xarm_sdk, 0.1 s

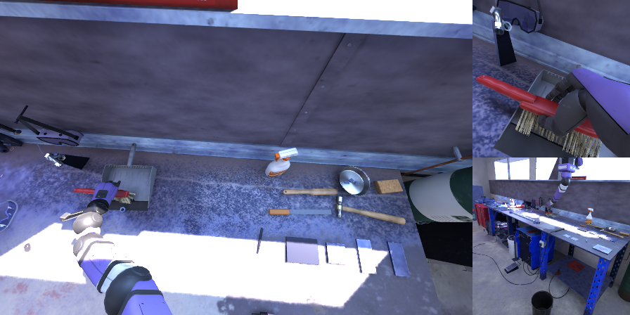R 332 621 945, 8 42 -90, 99 7 12, 30, tips 15 20 122, 20 65 123, 4 64 122, -13 62 119, -28 93 103. Base. Head 5 69. Camera 256 5 1712, 36 3 -93, 8 -100 0
arm.set_servo_cartesian([332.4, 620.6, 944.6, 172.3, -24.5, 97.0])
arm.set_gripper_position(272)
arm.move_thumb(15.3, 19.9, 122.1)
arm.move_index(20.5, 65.4, 123.1)
arm.move_middle(4.3, 64.0, 122.1)
arm.move_ring(-12.6, 62.0, 119.1)
arm.move_little(-28.2, 93.3, 102.6)
base.move(0.0, 0.0, 0.0)
head.move(4.6, 68.8)

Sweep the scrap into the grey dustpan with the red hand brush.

arm.set_servo_cartesian([348.0, 620.0, 945.1, 172.1, -25.0, 97.1])
arm.set_gripper_position(134)
arm.move_thumb(16.5, 62.7, 103.2)
arm.move_index(20.4, 41.0, 114.9)
arm.move_middle(4.5, 52.0, 117.9)
arm.move_ring(-12.1, 57.9, 117.9)
arm.move_little(-28.1, 93.3, 102.6)
base.move(-0.1, 0.0, 0.0)
